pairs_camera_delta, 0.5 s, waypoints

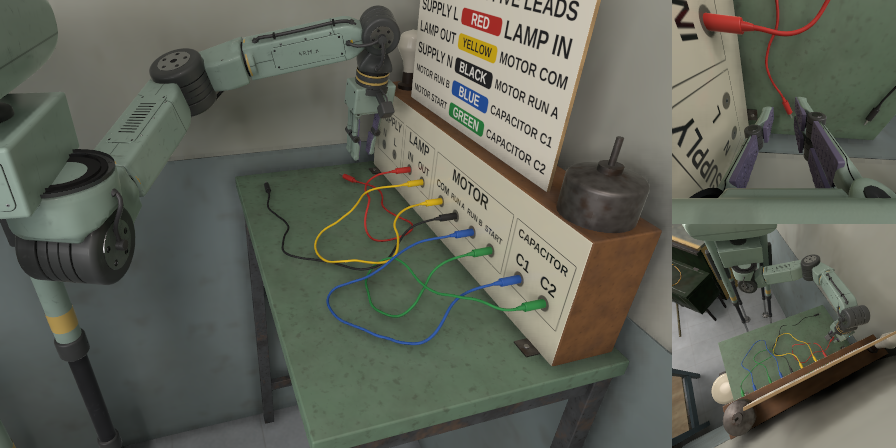R 55 -165 1050, -9 74 67, -93 18 -33, 27. Base. Camera 504, 1 -85 -52

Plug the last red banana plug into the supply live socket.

position x=-16 y=+32 z=+57 rotation rx=+0.3 ry=-17.5 rz=-10.4 | base forward=+0 left=+0 turn_left=+0.0
